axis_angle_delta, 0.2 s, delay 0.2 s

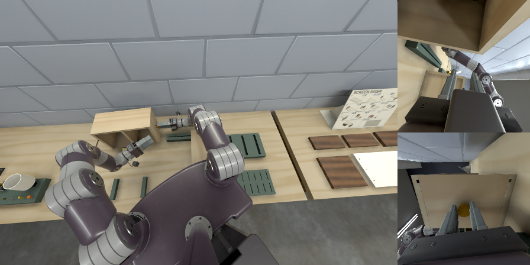R 566 -100 896, 44 90 0, 16 -8 -98, 29. L 453 1 972, 13 -99 0, 1 1 100, 34. Base. Head -34 60. Camera 0 -39 1676, 41 -28 -87, -57 -82 0

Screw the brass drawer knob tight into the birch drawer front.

right position: -0.1 0.1 -0.1; rotation: 0.45 0.89 0.01 51.3; gripper: 2.6
left position: 0.0 0.0 0.0; rotation: -0.31 -0.95 0.08 0.1
base: 0.0 0.0 0.0
